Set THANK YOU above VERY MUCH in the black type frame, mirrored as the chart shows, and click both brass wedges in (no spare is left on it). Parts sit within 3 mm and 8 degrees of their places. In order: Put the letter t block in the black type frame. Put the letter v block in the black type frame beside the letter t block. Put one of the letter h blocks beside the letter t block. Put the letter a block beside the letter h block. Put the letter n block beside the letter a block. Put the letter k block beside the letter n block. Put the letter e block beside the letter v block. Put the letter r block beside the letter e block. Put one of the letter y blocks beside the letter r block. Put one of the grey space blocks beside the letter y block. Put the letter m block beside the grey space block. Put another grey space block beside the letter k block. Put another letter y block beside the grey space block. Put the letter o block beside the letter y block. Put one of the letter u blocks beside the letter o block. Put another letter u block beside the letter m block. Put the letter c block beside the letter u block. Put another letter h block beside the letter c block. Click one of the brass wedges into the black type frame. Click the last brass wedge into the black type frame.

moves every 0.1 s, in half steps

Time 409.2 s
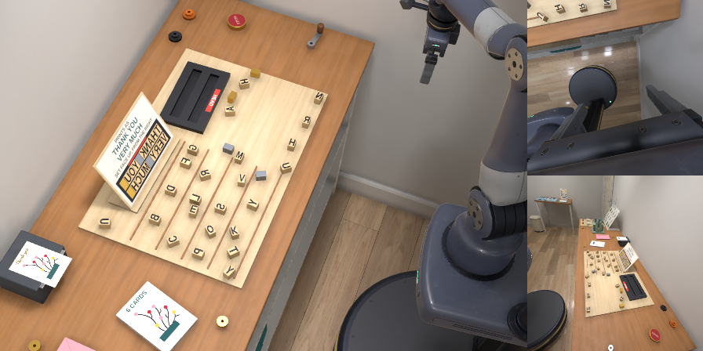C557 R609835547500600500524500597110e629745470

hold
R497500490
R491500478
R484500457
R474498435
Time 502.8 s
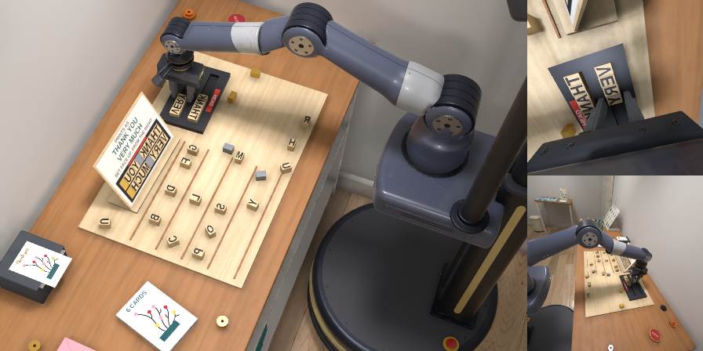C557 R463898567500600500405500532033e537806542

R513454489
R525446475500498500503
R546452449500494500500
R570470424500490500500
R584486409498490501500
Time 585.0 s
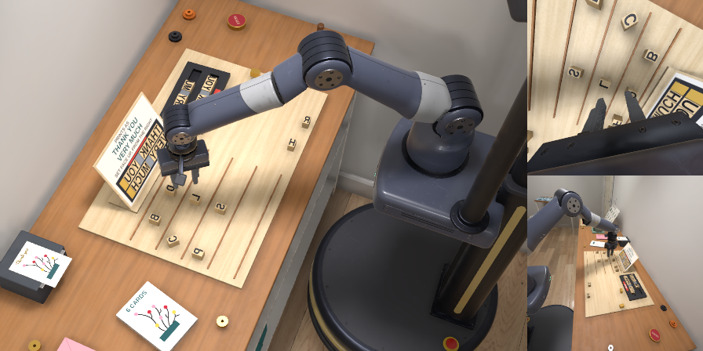C557 R469887490500600501405501468036e542787502

R477498379498474501500
R480500395498484501500
R486502418498492501500
R491506440498496501500
R495508466
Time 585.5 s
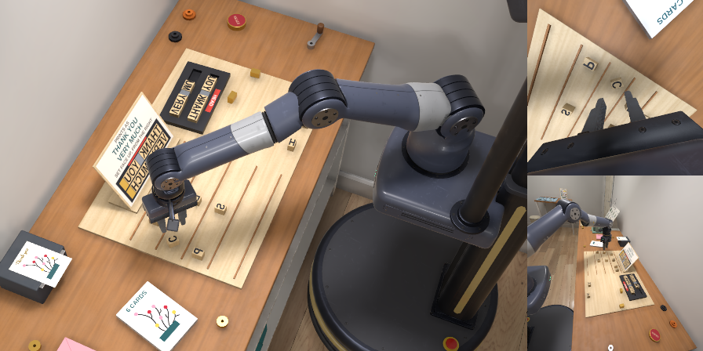C557 R463888463500600500411500454036e539799488

R498510486
R499508498
R503502501
hold
hold
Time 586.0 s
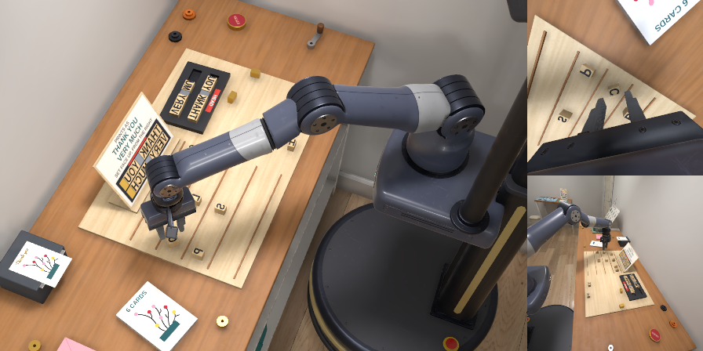C557 R463890461500600500411500454036e539801487

hold
hold
R501512504
R501528504
R501540504
R503540501
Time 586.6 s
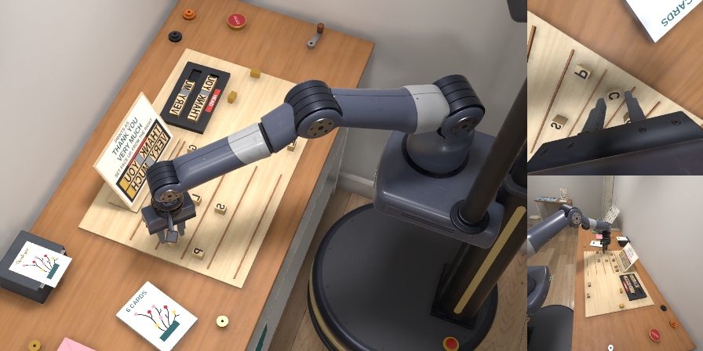C557 R463897462500600500411500454036e537804487

R503530501
R503516501
R503506501
hold
hold
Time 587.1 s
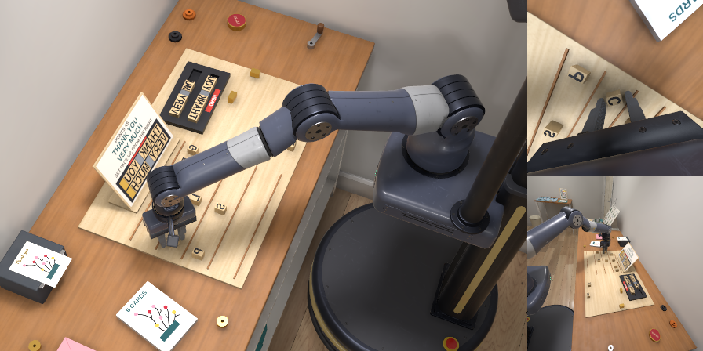C557 R463901462500600500411500454036e537807487

R503498501500500500479
hold
hold
hold
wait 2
R503484501
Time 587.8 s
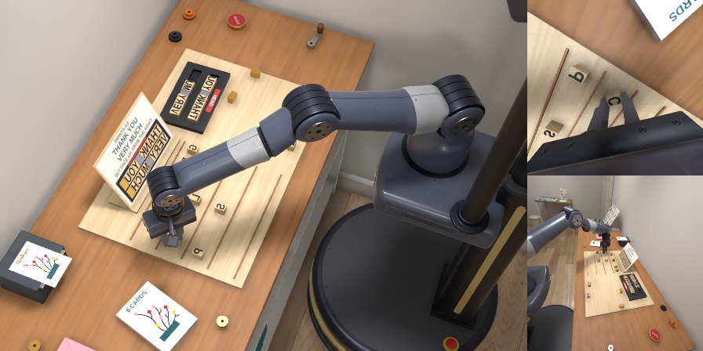C557 R463901462500600500411500454024e537807487

R501470502
R502454506
R503444516500502500500
R505450542500506500500
R505464574500508500500
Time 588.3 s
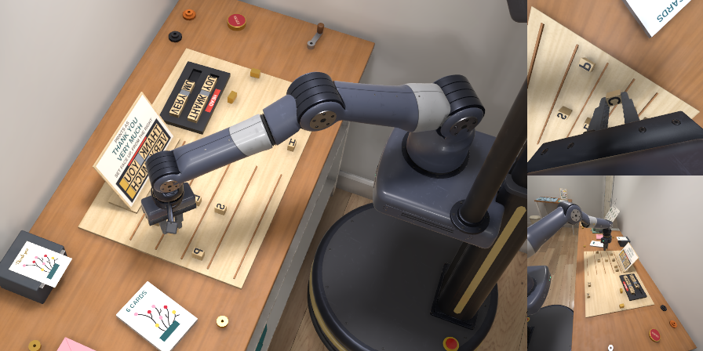C557 R463890466500600500410500456024e539799490

R506480603500516500500
R508490620500522500500
R509494630502526499500
R509496630502528499500
R509498630500528500500
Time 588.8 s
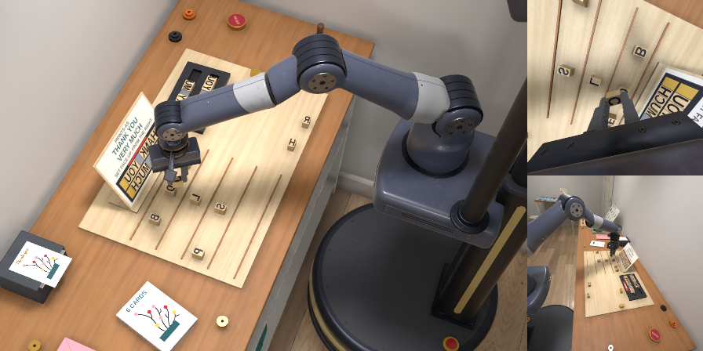C557 R465887498500600500403500476024e540789506

R508498628500528500500
R509498630500528500500
R507498630503526501500
R507496630503526501500
R508496628500528500500
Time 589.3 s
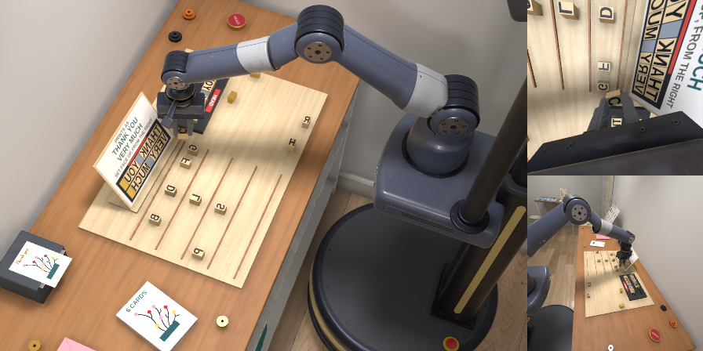C557 R466887530500600500400500499024e541788524

R509498630500528500500
R509500630500526500500
R508498628500526500500
R508498621502524499500
R506500609503518501500
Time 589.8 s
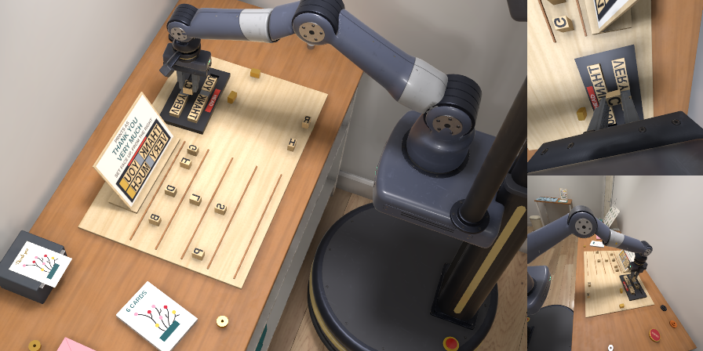C557 R468887569501600500404501527024e542795543

R506504589501510502500
R506512563500506500500
R504520537
R501518516
R502512506
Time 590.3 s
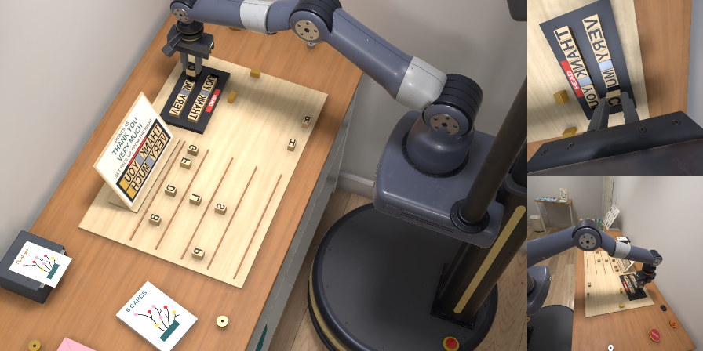C557 R469891584500600500405501532024e541803551

hold
hold
hold
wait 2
R500510500503500510500
R500520500506500519500
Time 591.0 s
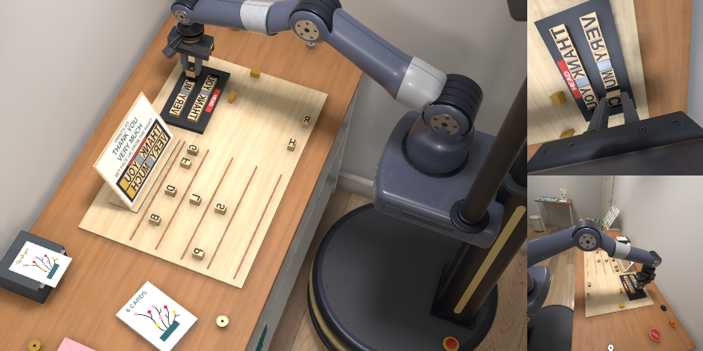C557 R468892584499600500405499532024e542802551

R502524499505500515500
R504522499502500508500
R504516499
R506508498499500496500
R501508497496500489500
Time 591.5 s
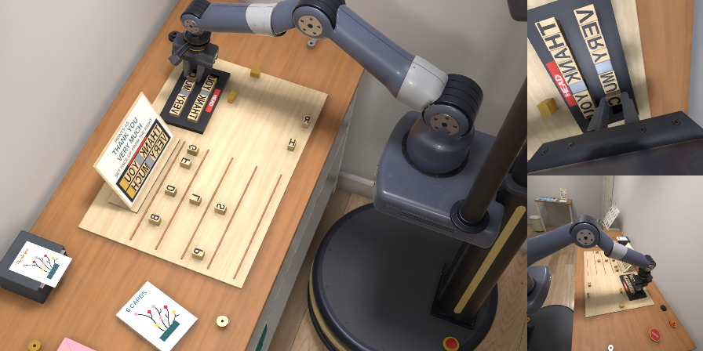C557 R469898584491600503406491532024e542800551

R497510497494500483500
R499508496496500489500
R499506498499500496500
hold
hold
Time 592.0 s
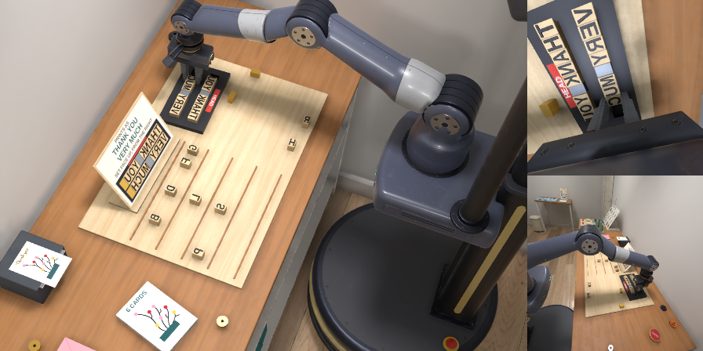C557 R468900583501600500405500532024e540808551

hold
R500498500501500502510
R500498500501500502509
hold
hold
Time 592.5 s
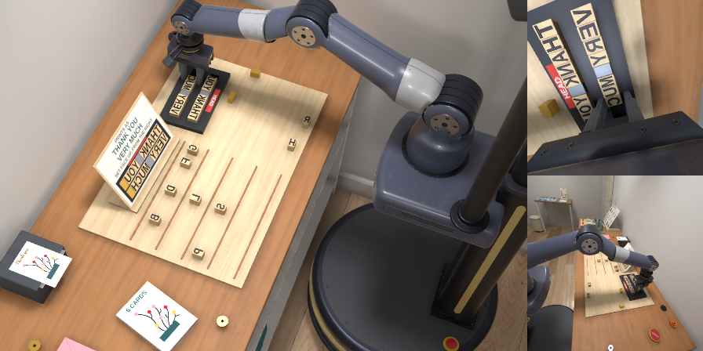C557 R468900583500600500405500532033e540808551

R502492499
R502480499
R509464495500502500500
R519448487500506500500
R534446476500518500503
